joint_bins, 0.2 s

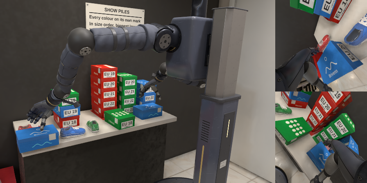R joints 33 20 -75 125 5 -99 60, 363 7 146, -1 -9 -100, 95 30 -3, 96, tips 15 -25 115, 21 118 117, 4 119 117, -12 120 113, -28 115 94. L joints 15 88 -60 91 15 -31 52, 390 661 91, -10 56 -82, -99 -3 10, 96, tips 15 25 115, 21 -119 116, 4 -119 117, -13 -120 114, -28 -115 94. Torso joints 654. Base. Camera -664 855 508, 78 -57 -23, -58 -81 4

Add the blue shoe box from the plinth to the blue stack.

128 128 128 128 128 128 128 254 128 128 128 128 128 128 128 128 128 128 128 128 128 128 128 125 117 127 118 117 130 134 255 128 126 130 128 132 131 128 131 130 128 130 130 128 132 131 128 128 128 128
